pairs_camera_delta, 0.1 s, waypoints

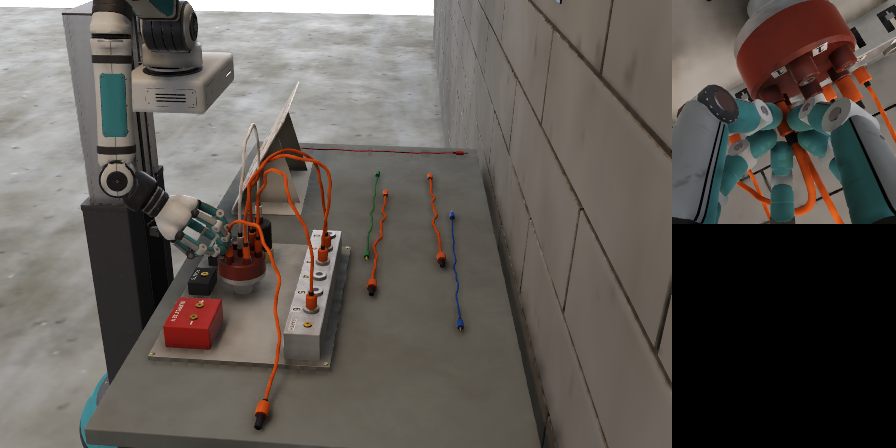R -241 45 1564, 78 54 32, 62 -74 -25, 21, tips 0 -16 143, 14 -1 145, 12 14 143, -13 15 143, -15 -2 145. Base. Camera 832, 0 -91 -42

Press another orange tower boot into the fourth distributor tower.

position x=-31 y=-23 z=-11 rotation rx=+0.1 ry=+0.4 rz=+0.3 grip=+4 thumb thumb_x=+0 thumb_y=-3 thumb_z=+2 index index_x=+4 index_y=-3 index_z=+1 middle middle_x=+1 middle_y=+2 middle_z=+2 ring ring_x=-1 ring_y=+3 ring_z=+1 little little_x=-5 little_y=-3 little_z=+1 | base forward=+1 left=-1 turn_left=+0.0
